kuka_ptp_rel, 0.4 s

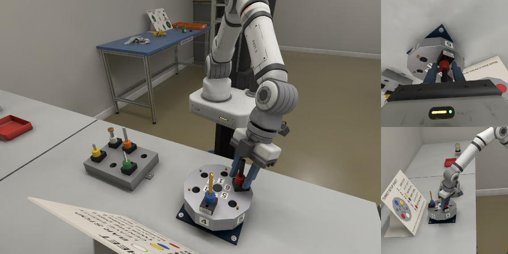R joints -43 36 89 -24 47 77, 565 381 111, 32 -10 -94, 31 95 0, 36. Torso joints 485. Camera 943 513 529, -65 -51 -56, -61 79 -1

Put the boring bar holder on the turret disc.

PTP_REL {A1 0.05, A2 -2.49, A3 -1.83, A4 1.48, A5 3.91, A6 -2.29}
GRIP(47.3)
